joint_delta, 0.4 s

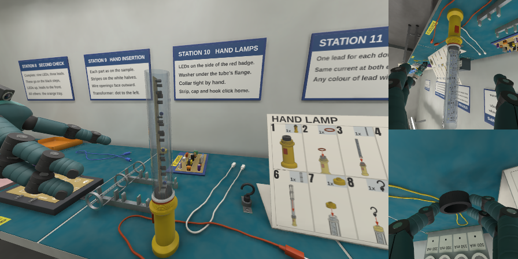R joints 47 115 -84 104 74 -20 -35, 341 -650 64, 41 -24 -88, 50 86 0, 42, tips 0 -28 145, 12 32 146, -12 29 147. L joints 68 95 -73 129 -35 21 24, 397 155 209, 28 -82 -50, 95 32 0, 126, tips 0 75 146, 12 -74 147, -12 -74 147. Torso joints 476. Base. Camera 201 -1 284, 98 -1 -20, -1 -100 0

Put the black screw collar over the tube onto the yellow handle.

R513541524517588470419486t500503500i500498500m500496499 L500499499500499500500500t500499500i500500500m500500500 B500500500
